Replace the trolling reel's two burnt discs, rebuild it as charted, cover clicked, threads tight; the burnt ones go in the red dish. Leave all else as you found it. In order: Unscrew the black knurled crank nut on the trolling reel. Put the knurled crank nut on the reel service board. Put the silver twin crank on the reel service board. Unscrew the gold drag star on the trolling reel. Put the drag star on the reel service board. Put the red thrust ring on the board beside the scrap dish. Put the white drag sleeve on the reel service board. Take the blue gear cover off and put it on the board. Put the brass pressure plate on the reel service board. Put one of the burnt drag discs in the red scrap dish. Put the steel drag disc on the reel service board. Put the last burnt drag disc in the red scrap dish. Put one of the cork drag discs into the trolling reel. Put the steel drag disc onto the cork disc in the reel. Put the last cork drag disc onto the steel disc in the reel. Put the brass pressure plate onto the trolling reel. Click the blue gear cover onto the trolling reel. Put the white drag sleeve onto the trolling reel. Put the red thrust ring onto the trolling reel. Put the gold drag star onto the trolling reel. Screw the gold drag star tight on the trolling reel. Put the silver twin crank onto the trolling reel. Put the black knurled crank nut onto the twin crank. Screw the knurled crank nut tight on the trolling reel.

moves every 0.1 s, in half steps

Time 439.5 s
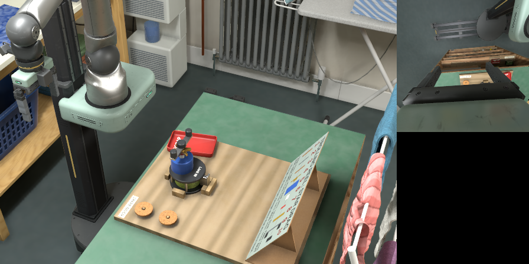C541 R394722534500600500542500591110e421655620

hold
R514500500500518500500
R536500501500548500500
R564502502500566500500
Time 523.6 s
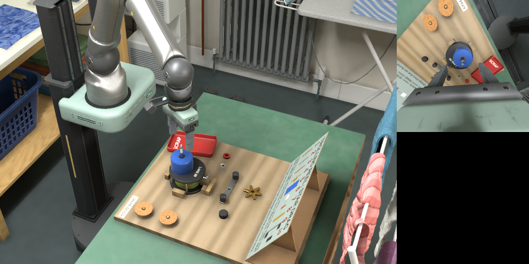C541 R486754534500600500444500583076e443662606

R500544498
R500564500
R500570502
R500566500
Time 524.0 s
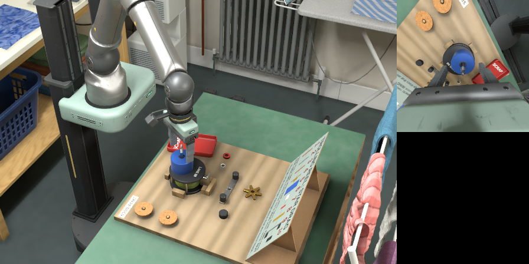C541 R486767534500600500444500583076e446665603

R500552500
R500532500
R500514500
R500504500
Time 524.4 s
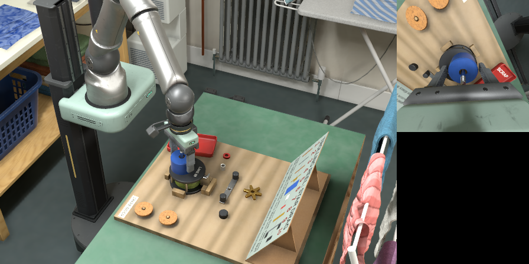C541 R486775534500600500444500583076e448667600

hold
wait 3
R500500500502500500481
hold
R500500500500500500500
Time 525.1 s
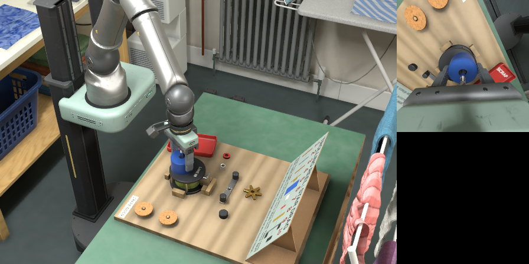C541 R486775534500600501444499583064e448667599

hold
R500496498
R500490498
R500488500500500500504
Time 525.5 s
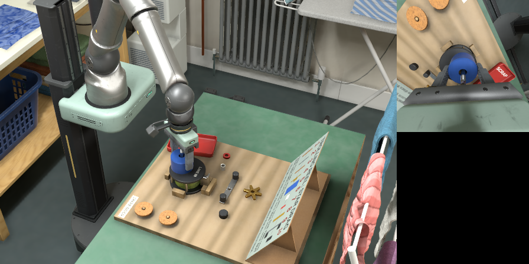C541 R486774534500600500444500583064e448666600

hold
hold
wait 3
R500480500
R500458500
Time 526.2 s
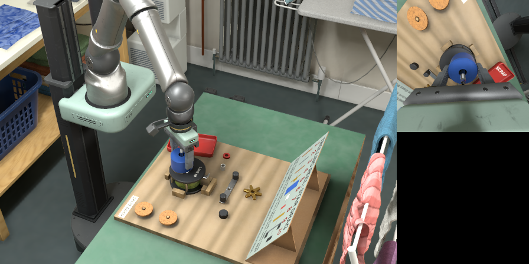C541 R486772534500600501444499583064e447666601

R500444500
R500442500
R500440500
R500438500
